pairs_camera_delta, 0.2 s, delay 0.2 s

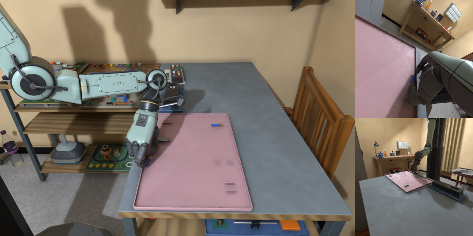R -96 139 818, 2 86 51, -36 48 -80, 26, tips 22 25 129, 22 88 130, 8 52 89, -13 48 80. Camera 1359, -3 -85 -52

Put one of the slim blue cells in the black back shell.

position x=+0 y=+6 z=+4 rotation rx=+0.0 ry=+0.0 rz=+0.0 grip=-1 thumb thumb_x=+0 thumb_y=+0 thumb_z=+1 index index_x=+0 index_y=+0 index_z=+0 middle middle_x=-1 middle_y=+0 middle_z=+0 ring ring_x=+0 ring_y=+0 ring_z=+0
